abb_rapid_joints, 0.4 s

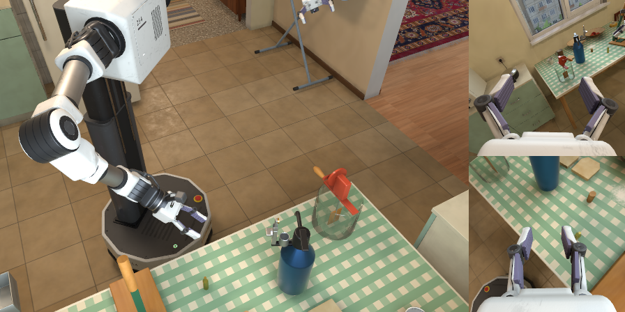R joints 116 69 121 142 -42 -36, 453 -458 203, 76 8 -64, 3 -100 -9, 45. L joints 125 43 80 62 -78 19, 630 362 496, 40 -91 -7, -85 -34 -40, 96. Torso joints 838. Camera 758 -1080 1192, -21 67 -71, 95 30 0
T_ROB_R: MoveAbsJ [115.8,69.3,120.9,141.9,-41.8,-36.3], vmax, fine, tool0;
T_ROB_R: g_MoveTo 45.4;
T_ROB_L: MoveAbsJ [125.1,42.7,79.7,62.5,-77.8,19.1], vmax, fine, tool0;
T_ROB_L: g_MoveTo 96.0;
Set_torso [838.5];

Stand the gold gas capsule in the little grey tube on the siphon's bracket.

T_ROB_R: MoveAbsJ [100.8,58.8,111.6,146.3,-47.6,-23.3], vmax, fine, tool0;
